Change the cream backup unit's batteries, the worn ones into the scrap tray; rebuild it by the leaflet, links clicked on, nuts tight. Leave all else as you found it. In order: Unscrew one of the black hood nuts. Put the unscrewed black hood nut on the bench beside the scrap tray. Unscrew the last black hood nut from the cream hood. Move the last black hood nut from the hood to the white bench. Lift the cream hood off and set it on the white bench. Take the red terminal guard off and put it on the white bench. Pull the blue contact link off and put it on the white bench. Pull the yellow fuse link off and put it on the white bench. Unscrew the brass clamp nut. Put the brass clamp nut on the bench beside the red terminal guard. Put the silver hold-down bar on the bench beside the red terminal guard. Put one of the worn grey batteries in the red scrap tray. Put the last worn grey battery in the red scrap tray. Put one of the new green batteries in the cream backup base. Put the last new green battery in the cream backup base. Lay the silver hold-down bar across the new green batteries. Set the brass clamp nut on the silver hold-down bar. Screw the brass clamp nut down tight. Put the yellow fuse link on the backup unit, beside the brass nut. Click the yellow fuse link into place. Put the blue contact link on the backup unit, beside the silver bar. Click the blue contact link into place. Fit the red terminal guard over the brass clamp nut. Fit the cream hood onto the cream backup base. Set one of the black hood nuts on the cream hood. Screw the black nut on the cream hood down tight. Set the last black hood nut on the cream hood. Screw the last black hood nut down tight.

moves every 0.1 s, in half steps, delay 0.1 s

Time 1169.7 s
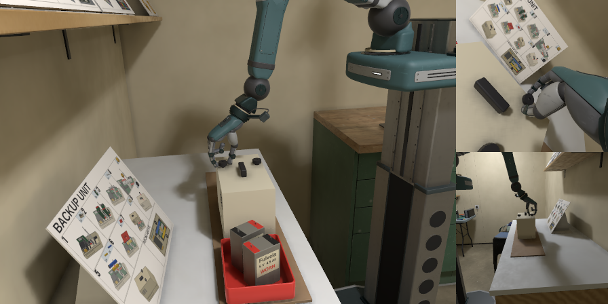C521 R490604500499600502404500472015t510526625i520568626m506544570e544468518

Rt492509499i508492499
Rt502510499i500491498
Rt509512499i494488498
Rt510512499i493488497
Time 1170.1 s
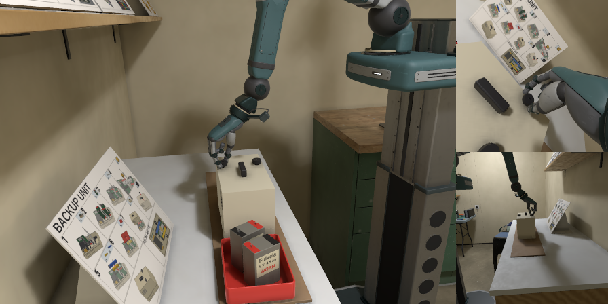C521 R490604500499600502404500472001t501536624i530559625m506544570e544468518

Rt510507499i494491497
Rt511507499
Rt511507498i494491496
Rt512508497i494491496
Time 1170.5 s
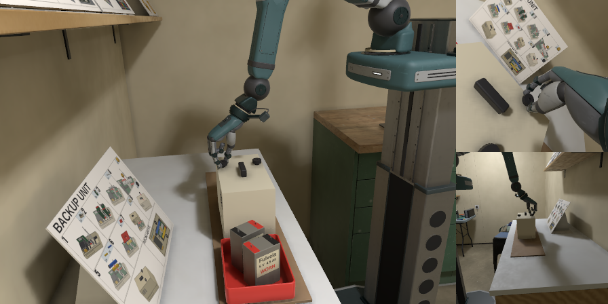C521 R490604500499600502404499472002t504535625i527560626m506544570e544468518

Rt512510497i493491496
Rt512511496i494490496
Rt512512496i495488496
Rt511513496i497487496
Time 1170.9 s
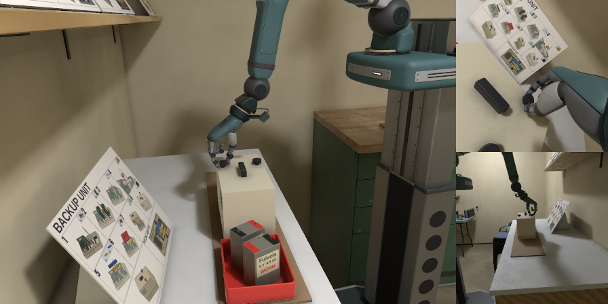C521 R490604500499600502404499472008t510531624i519564626m506544570e544468518

hold
Rt504499500i498502500
Rt503496500i499504500
Rt500496500i500504500
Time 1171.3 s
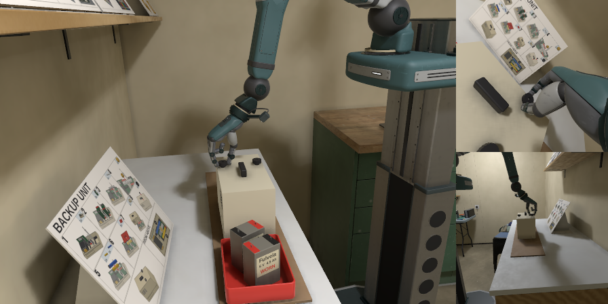C521 R490604500499600502404500472012t515529625i515566626m506544570e544468518

Rt494498500i506502500
Rt487502500i512498500
Rt484507500i514494500
Rt489509499i510492499
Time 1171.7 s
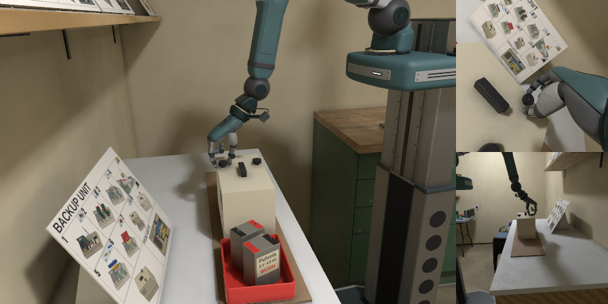C521 R490604500499600502404500472014t507527625i524568626m506544570e544468518

Rt498510499i503491499
Rt506511499i496489498
Rt510512499i493487497
Rt511508499i494490497
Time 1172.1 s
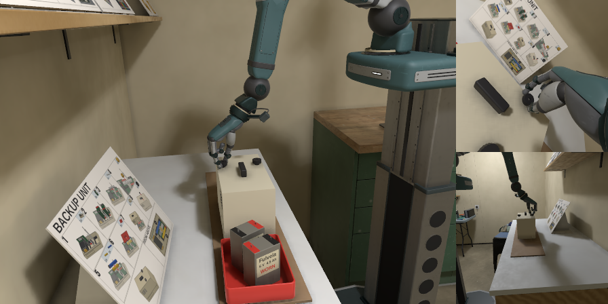C521 R490604500499600502404500472001t501536624i529559626m506544570e544468518

Rt511507499i494491497
Rt512508498i494491496
Rt512509498i494491496
Rt512510497i494490496
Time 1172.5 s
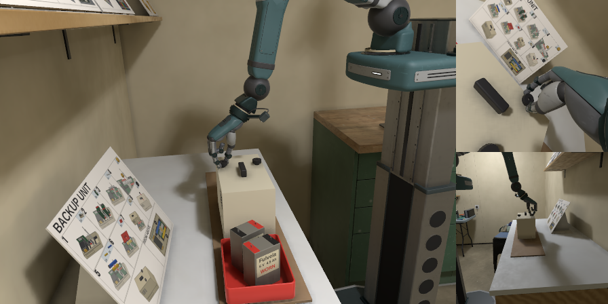C521 R490604500499600502404499472004t505533625i526561626m506544570e544468518

Ri494489495
Rt511512496i494488496
Rt510513496i495487496
Rt509513495
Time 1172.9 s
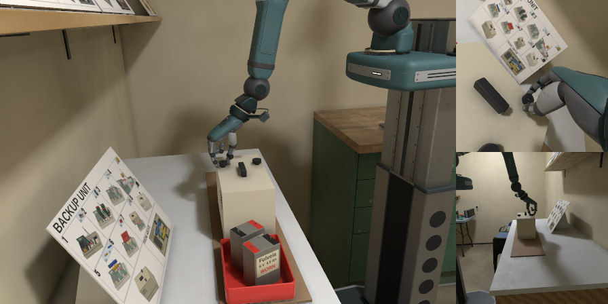C521 R490604500499600502404500472008t512531625i518564626m506544570e544468518

Rt503499499i498501499
Rt501496499i499503499
Rt500495500i499504500
Rt496497500i503503500
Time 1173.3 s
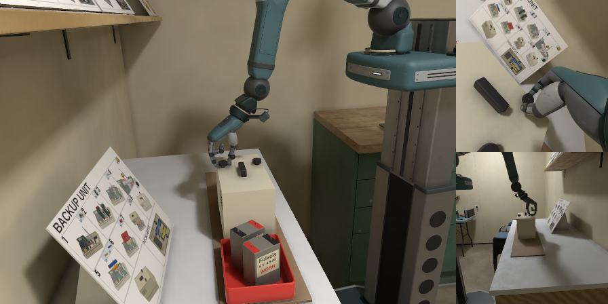C521 R490604500499600502404500472012t516528624i515567625m506544570e544468518

Rt490500500i510500500
Rt485505500i514496500
Rt486508500i513493500
Rt493509500i506492500
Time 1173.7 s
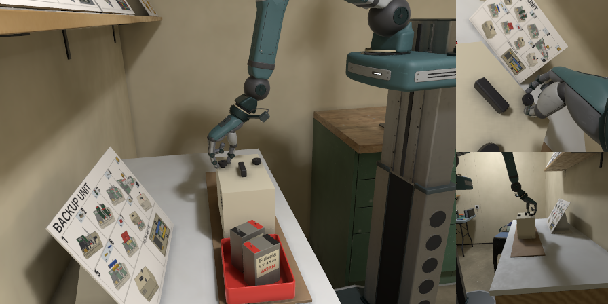C521 R490604500499600502404500472012t504528625i527566626m506544570e544468518

Rt503511499i499490498
Rt510513499i494487497
Rt512508499i494490497
hold
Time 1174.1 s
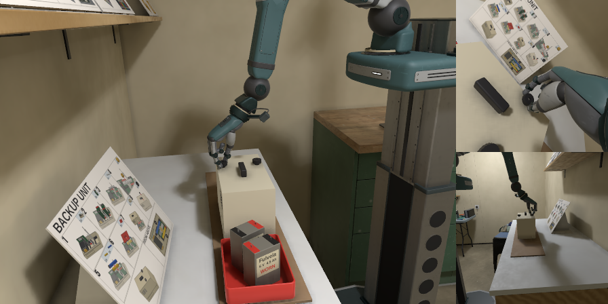C521 R490604500499600502404500472000t502537624i529558625m506544570e544468518

Rt510507499i494491497
Rt511507498i494491496
Rt512508497i493491496
Rt513509497i494491496
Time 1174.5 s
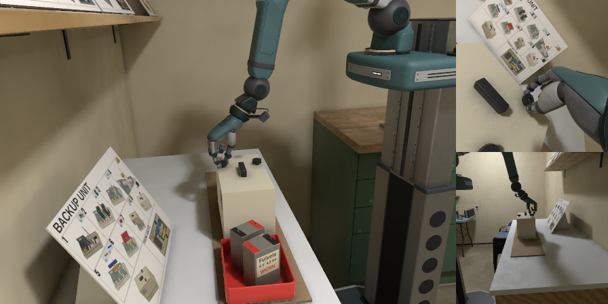C521 R490604500499600502404499472003t505534625i525561626m506544570e544468518

Rt513511496i494490496
Ri495489496
Rt510513496
Rt505500500i497500500
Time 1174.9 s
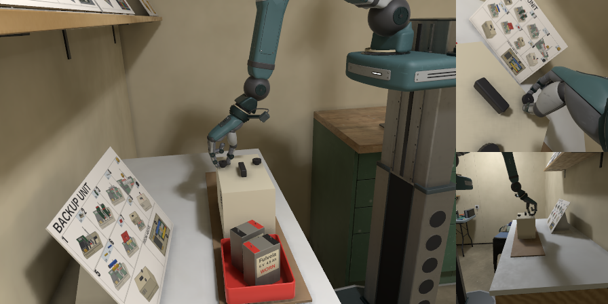C521 R490604500499600502404499472009t513530625i517564626m506544570e544468518

Rt503498500i498503500
Rt502496500i498505500
Rt499497499i501503499
Rt493499500i507501500
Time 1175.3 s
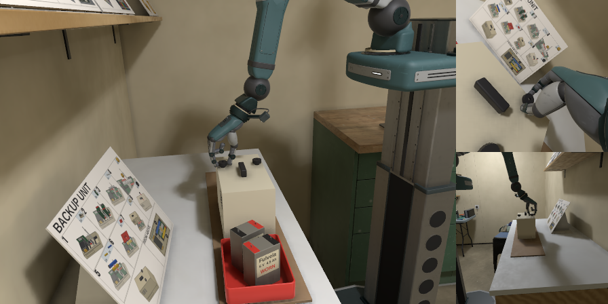C521 R491604500499600502404500472014t516527625i515568626m506544570e544468518

Rt487503500i513497500
Rt485507500i514493500
Rt490508500i509492500
Rt499510499i501491499
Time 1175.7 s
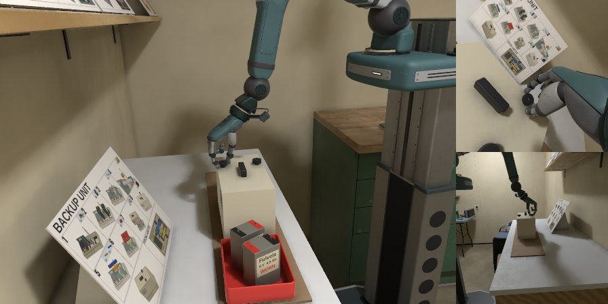C521 R490604500499600502404500472009t501530625i529564626m506544570e544468518

Rt507512498i495488497
Rt510513498i493487496
Rt511507499i494491497
Rt511507499
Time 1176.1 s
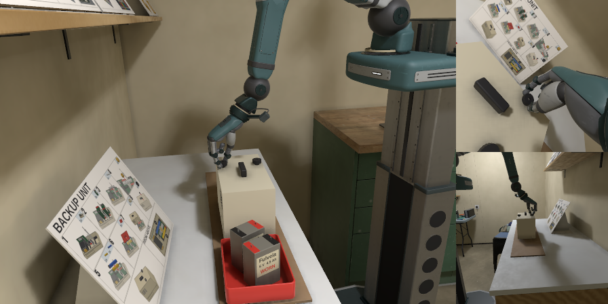C521 R490604500499600502404500472000t502536624i529559626m506544570e544468518

Rt511507498i494491496
Rt512508498i494491496
Rt512509497i493490496
Rt513510497i494490496
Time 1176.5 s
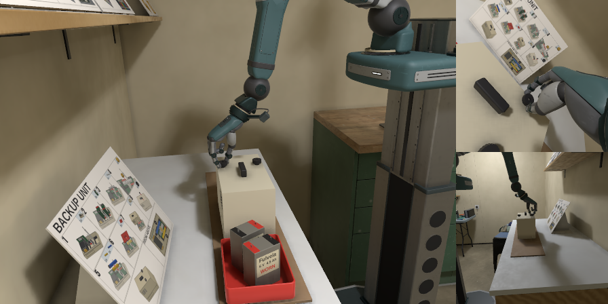C521 R490604500499600502404499472005t505533624i524562626m506544570e544468518

Ri495489496
Rt511513496i496488496
hold
Rt505499500i498501500
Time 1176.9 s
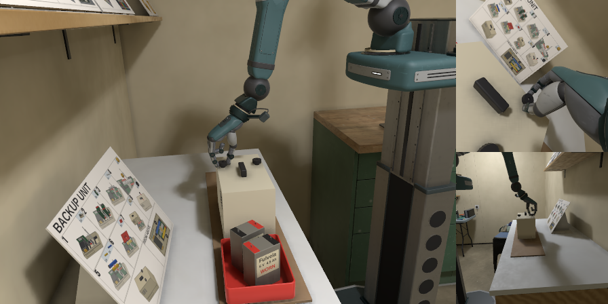C521 R490604500499600502404500472009t513530625i516565626m506544570e544468518

Rt503496500i499504500
Ri500504500
Rt496498499i505502499
Rt489501500i511499500
